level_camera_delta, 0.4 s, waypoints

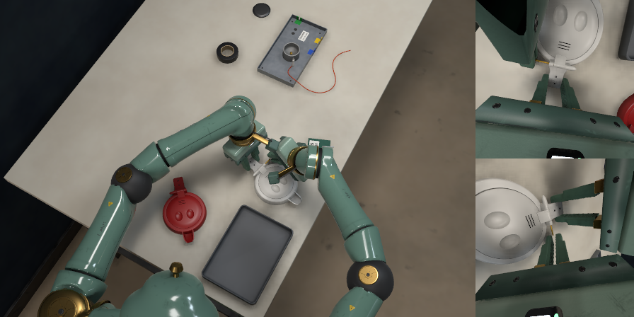R 57 1302 611, -45 77 45, -57 -63 52, 6. L -4 1315 603, 14 98 -12, -69 1 -73, 25. Camera 1331, -3 91 42, 100 3 0

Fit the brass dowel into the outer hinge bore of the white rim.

R502498506504500506494 L500501501501500500475
